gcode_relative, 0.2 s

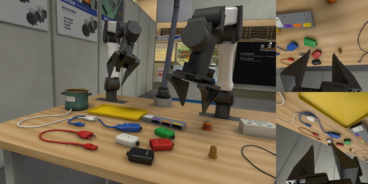R 324 -113 155, 59 13 -80, -62 70 -35, 55. L 393 201 111, 14 -17 -98, 40 91 -10, 69. Camera 928 248 233, -90 -39 -17, -40 91 4

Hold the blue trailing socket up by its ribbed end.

T1 G91 G1 X7.3 Y10.4 Z-5.2 A-3.5 B-10.2 C13.2 S52.2
T2 G91 G1 X-2.2 Y-26.8 Z-5.2 A-1.8 B-3.5 C-7.0 S66.0
